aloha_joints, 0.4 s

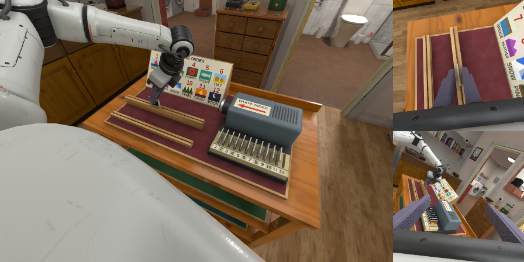R joints 25 33 35 122 -66 93 -45, 379 -229 356, 37 92 -7, 86 -32 41, 128. L joints 116 61 -128 100 -101 98 139, 423 492 86, -12 52 -85, 97 23 0, 18. Torso joints 279. Base. Head 39 49. Camera 131 49 466, 51 41 -75, 63 -78 0
[2.033, 1.061, -2.234, 1.753, -1.766, 1.706, 2.418, 0.14, 0.429, 0.577, 0.610, 2.137, -1.150, 1.616, -0.783, 1.00, 0.279, 0.000, 0.000, 0.000, 0.676, 0.850]

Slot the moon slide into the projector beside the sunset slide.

[2.026, 1.063, -2.236, 1.754, -1.771, 1.696, 2.422, 0.00, 0.429, 0.577, 0.609, 2.137, -1.150, 1.616, -0.783, 1.00, 0.279, 0.000, 0.000, 0.000, 0.675, 0.850]
